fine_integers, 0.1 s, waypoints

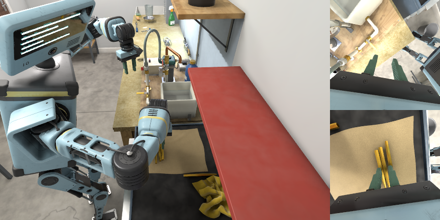R 415 -316 29, -8 -19 -98, -93 37 1, 19. L 429 98 210, 0 0 -100, -97 -25 0, 41. Base. Camera 201 -816 746, 32 67 -67, 90 -43 0
41523,-31581,2872,16676,-24442,1707,1922,42901,9812,21033,24848,-19190,-2,4053,0,0,0

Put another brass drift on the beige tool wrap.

41509,-31592,2942,16728,-24355,1692,1929,42921,9795,20987,24919,-19157,0,4053,46,38,3
